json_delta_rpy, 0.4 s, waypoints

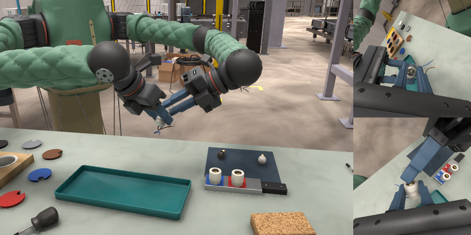R 927 -66 1010, -2 63 -78, 97 18 12, 29. L 923 -39 1034, -59 -61 -52, 4 63 -78, 21. Camera 1509 -431 1292, -76 53 -38, 58 82 -1

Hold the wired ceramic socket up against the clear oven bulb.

{"right": {"position": {"x": -1.8, "y": 3.0, "z": 1.5}, "rotation": {"roll": 0.3, "pitch": 0.0, "yaw": 0.3}, "grip": 0.00}, "left": {"position": {"x": -1.7, "y": 3.0, "z": 1.7}, "rotation": {"roll": 0.0, "pitch": -0.2, "yaw": 0.4}, "grip": 0.10}}
